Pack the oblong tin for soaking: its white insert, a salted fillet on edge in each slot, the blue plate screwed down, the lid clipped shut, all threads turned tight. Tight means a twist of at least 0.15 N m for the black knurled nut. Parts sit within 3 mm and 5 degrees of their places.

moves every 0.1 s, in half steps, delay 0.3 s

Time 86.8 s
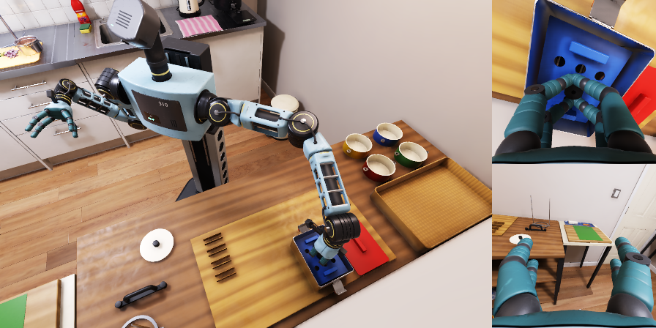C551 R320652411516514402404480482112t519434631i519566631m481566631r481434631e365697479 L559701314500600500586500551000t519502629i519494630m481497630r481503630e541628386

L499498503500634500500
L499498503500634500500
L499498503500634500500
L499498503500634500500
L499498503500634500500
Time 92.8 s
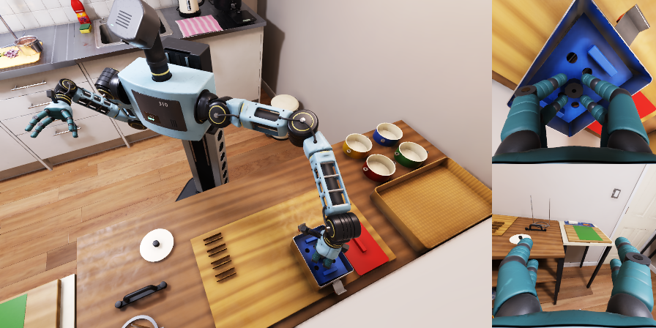C551 R320652411516514402404480482112t519434631i519566631m481566631r481434631e365697479 L559700314500600500527500596019t519517631i519483631m481483631r481517631e541627386

hold
hold
L499498503500504500500t500495500i500505500m500505500r500495500
L499498503500508500500
L499498503500510500500t500495500i500505500m500505500r500495500
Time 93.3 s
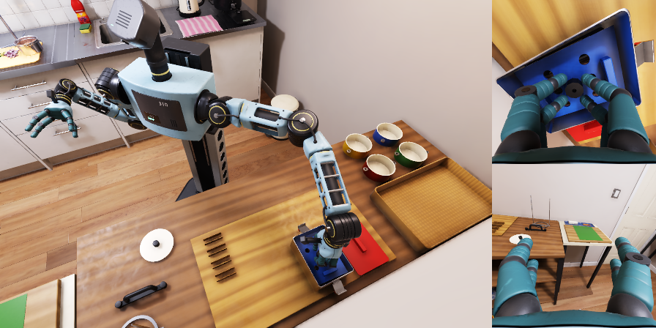C551 R320652411516514402404480482112t519434631i519566631m481566631r481434631e365697479 L559700314500600501507500600019t519517631i519483631m481483631r481517631e541627386

L499500503500510500500t500495500i500505500m500505500r500495500
L497500503500510500500t500495500i500505500m500505500r500495500
L499500503500516500500t500495500i500505500m500505500r500495500
L498498501500552500500t500495500i500505500m500505500r500495500
L498498501498592501500t500495500i500505500m500505500r500494500
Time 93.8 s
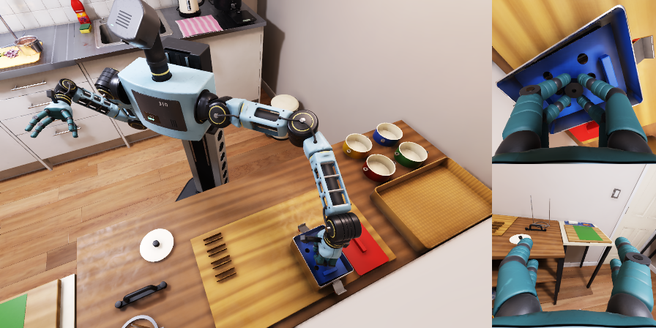C551 R320652411516514402404480482112t519434631i519566631m481566631r481434631e365697479 L559700314500600501513499599005t519510631i519489631m481489631r481511631e541627386

L498498501498622501500t500496498i500505498m500505498r500495498
L499498503498632501500t500492496i500511495m500510495r500489495
L498498501500634500500t500489495i500517492m500516492r500483492
L498498501500634500500i500517492r500484492
L499498503499634498500
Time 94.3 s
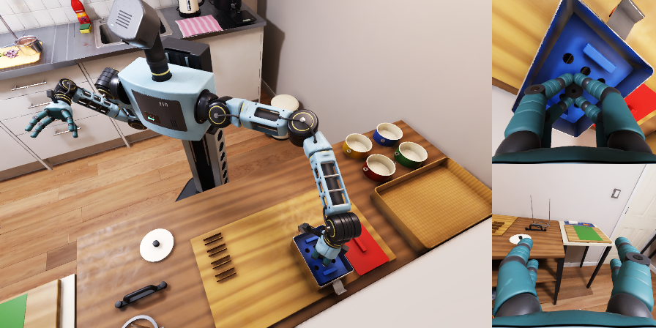C551 R320652411516514402404480482112t519434631i519566631m481566631r481434631e365697479 L559700314499600500571500570000t519506631i519492631m481493631r481507631e541627386

L499498503500636500500
L499498503500636500500
L498498501500634500500
L499496503498634501500
L499496503498634501500
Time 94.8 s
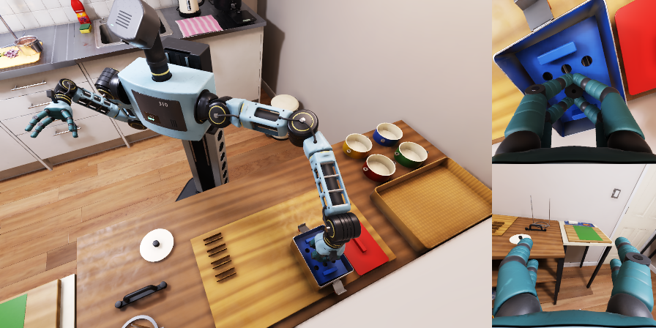C551 R320652411516514402404480482112t519434631i519566631m481566631r481434631e365697479 L559700314500600501597500475000t519504631i519493631m481494631r481506631e541627386

L499498503500636500500
L498498501500634500500
L498496501500634500500
L499496503498634501500
L499496503498636501500
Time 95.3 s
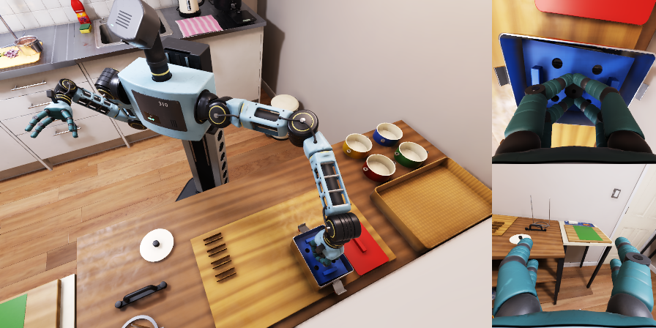C551 R320652411516514402404480482112t519434631i519566631m481566631r481434631e365697479 L559701314500600501529501404000t519504631i519493631m481494631r481506631e541627386

L499496503498636501500
L499498503500634500500
L499498503500634500500
L498496501500634500500
L498496501500636500500
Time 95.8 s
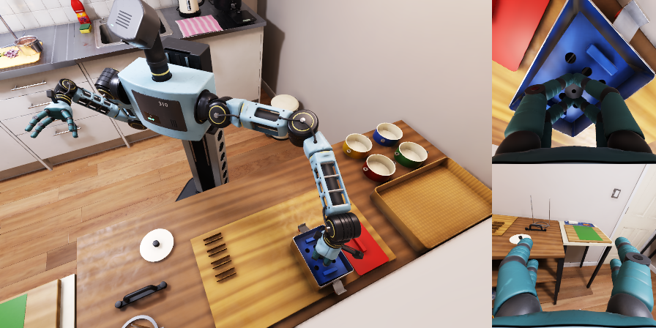C551 R320652411516514402404480482112t519434631i519566631m481566631r481434631e365697479 L559700314500600500433500425000t519504631i519493631m481495631r481506631e541627386

L499496503498636501500
L499496503498634501500
L499496503500634500500
L499496503500634500500e503510501
L499496503500636500500
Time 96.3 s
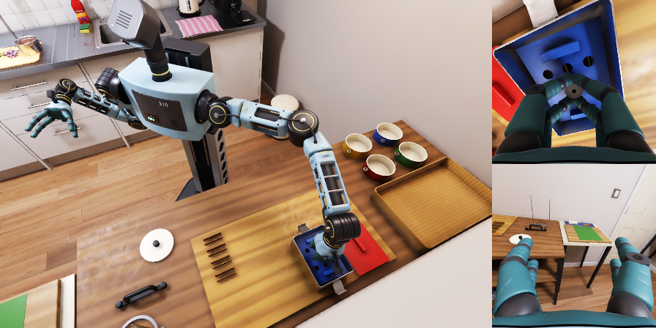C551 R320652411516514402404480482112t519434631i519566631m481566631r481434631e365697479 L559701314500600500402500518000t519504631i519493631m481495631r481506631e541627386

L499496503500628500500
L497496503500590500500
hold
hold
L499496503500502500500t499494497i500512495m500510496r500489495
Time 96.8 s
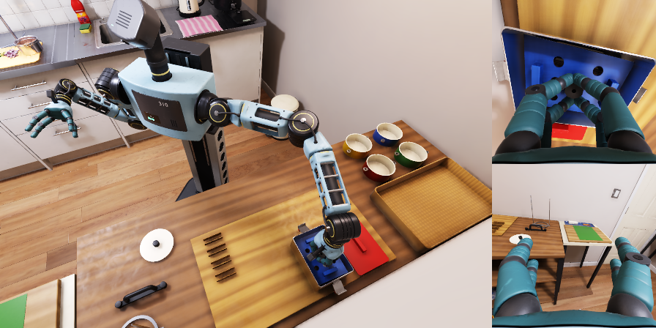C551 R320652411516514402404480482112t519434631i519566631m481566631r481434631e365697479 L559701314500600500458500591000t519504631i519493631m481495631r481506631e541628386

hold
Lm500510495
hold
L498496501500496500500t500498498i500507496m500505497r500494497
L498496501500494500500t500506499i500497498m500496499r500503498
L498496501500492500500t500511500i500491499m500489500r500510499
L498496501500484500500t499511501i500490500m500488501r500511500
